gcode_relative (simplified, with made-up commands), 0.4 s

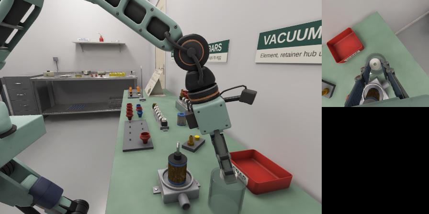R 685 -169 119, 34 -9 -94, -25 -97 0, 36. Camera 490 -461 366, 12 95 -29, 99 -12 0

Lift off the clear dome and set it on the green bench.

G91 G1 X-0.8 Y-0.1 Z-1.3 A0.0 B0.0 C0.0 S57.1
